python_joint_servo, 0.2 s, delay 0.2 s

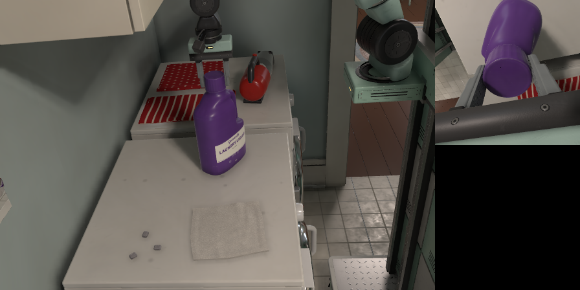R joints -15 22 -8 107 4 51 94, 679 -54 267, 0 0 -100, 100 1 0, 56. Torso joints 762. Camera 537 1029 779, 12 -83 -55, -99 -7 -11
arm.servo_j([-0.263, 0.380, -0.148, 1.872, 0.071, 0.893, 1.642])
arm.gripper.move(0.056)
torso.move(0.762)

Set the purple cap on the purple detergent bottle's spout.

arm.servo_j([-0.264, 0.385, -0.149, 1.881, 0.074, 0.880, 1.648])
arm.gripper.move(0.074)
